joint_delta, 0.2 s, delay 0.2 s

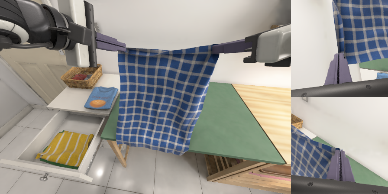R joints 92 74 -56 139 -113 73 44, 480 -221 1217, 87 23 -44, 32 -94 15, 2. L joints 91 51 -63 128 -120 68 -29, 522 84 1206, 78 -45 -44, -46 7 -88, 2. Torso joints 369. Base. Head 0 45. Camera 151 0 1341, 71 0 -71, 0 -100 0

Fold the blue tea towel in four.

R451488472464442454484498 L463481477452460460477499 B500500500 E500500
